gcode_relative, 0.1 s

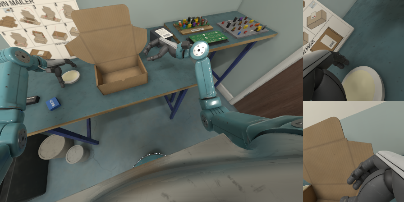R 595 -146 917, 10 88 -46, 98 -1 21, 26, tips 15 27 124, 21 67 126, 4 68 126. L 727 279 796, 2 -1 -100, -94 34 -2, 96, tips 15 30 112, 21 -121 115, 4 -122 115. Base. Camera 187 -22 1219, 48 -17 -86, -33 -94 0

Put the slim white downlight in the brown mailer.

T1 G91 G1 X0.0 Y0.0 Z0.0 A0.0 B0.0 C0.0 S26.0
T2 G91 G1 X-0.3 Y-0.8 Z-0.8
T2 M100 (thumb) 0.1 -1.0 1.0
T2 M100 (index) 0.0 2.3 1.7
T2 M100 (middle) 0.0 2.6 1.6
